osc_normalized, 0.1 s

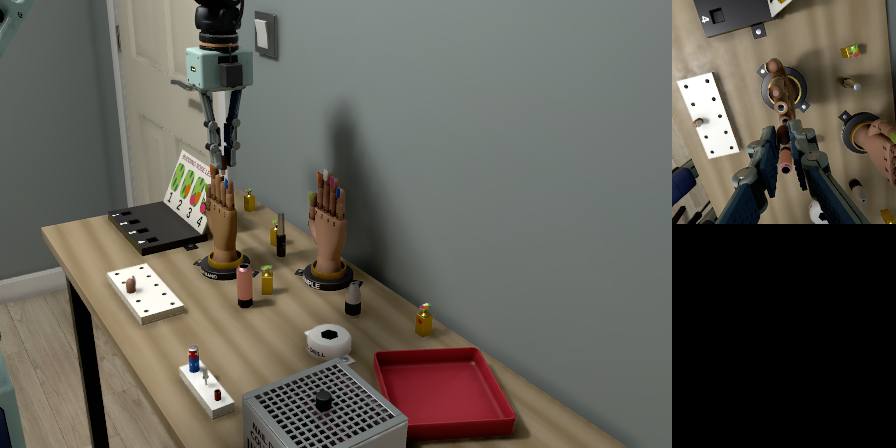R 522 392 229, -1 0 -100, 100 3 -1, 13. Base. Camera 65 -604 575, 53 75 -40, 82 -57 3

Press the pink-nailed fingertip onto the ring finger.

[0.004, 0.000, -0.020, 0.000, 0.000, 0.000, 1.00, 0.000, 0.000, 0.000]
